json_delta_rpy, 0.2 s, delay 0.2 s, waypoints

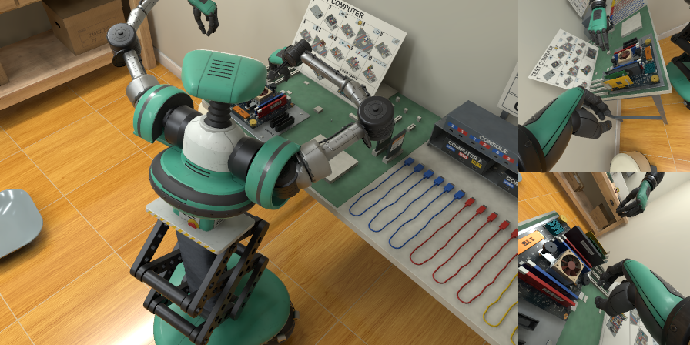R 525 58 977, 35 1 -94, 25 96 10, 20, tips 15 29 124, 24 64 126, 6 64 125, -10 41 64, -22 40 59. L 544 403 1023, 0 1 -100, -26 97 1, 6, tips 15 -37 125, 23 -57 126, 6 -57 125, -10 -40 66, -21 -39 60. Base. Camera -629 -651 1964, 55 39 -74, 57 -82 -1

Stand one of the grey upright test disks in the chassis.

{"right": {"position": {"x": -3.6, "y": -125.6, "z": 4.9}, "rotation": {"roll": 0.2, "pitch": 3.7, "yaw": 0.4}, "grip": 0.20, "thumb": {"thumb_x": -0.3, "thumb_y": 0.3, "thumb_z": 0.0}, "index": {"index_x": -0.5, "index_y": 0.2, "index_z": 0.0}, "middle": {"middle_x": -0.5, "middle_y": -0.3, "middle_z": 0.0}, "ring": {"ring_x": 0.0, "ring_y": -1.0, "ring_z": 1.3}, "little": {"little_x": 0.4, "little_y": -0.5, "little_z": 0.7}}, "left": {"position": {"x": -1.1, "y": 0.0, "z": -0.1}, "rotation": {"roll": 0.1, "pitch": -0.1, "yaw": 0.0}, "grip": 0.07, "thumb": {"thumb_x": 0.1, "thumb_y": 0.1, "thumb_z": 0.0}, "index": {"index_x": 0.9, "index_y": -0.7, "index_z": -0.1}, "middle": {"middle_x": 0.0, "middle_y": -0.6, "middle_z": 0.7}, "ring": {"ring_x": 0.0, "ring_y": 0.1, "ring_z": -0.3}, "little": {"little_x": 0.3, "little_y": 0.0, "little_z": 0.1}}, "base": {"forward": 0.3, "left": -0.2, "turn_left": 0.0}}
